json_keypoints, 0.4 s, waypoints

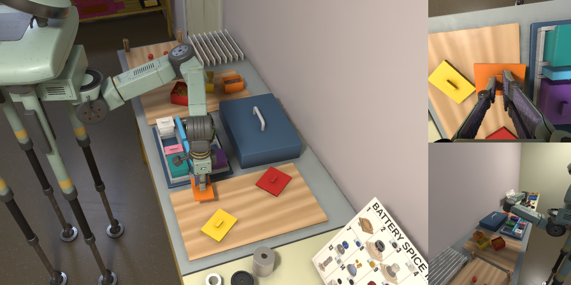R 604 -277 83, 1 0 -100, -15 99 0, 10. Base. Camera 609 -1097 1082, 3 71 -70, 100 -5 -1
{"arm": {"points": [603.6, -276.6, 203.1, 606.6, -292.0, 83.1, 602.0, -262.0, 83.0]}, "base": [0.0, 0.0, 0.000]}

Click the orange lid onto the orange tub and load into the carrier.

{"arm": {"points": [632.3, -163.4, 250.3, 636.9, -171.9, 130.3, 627.6, -154.2, 130.3]}}
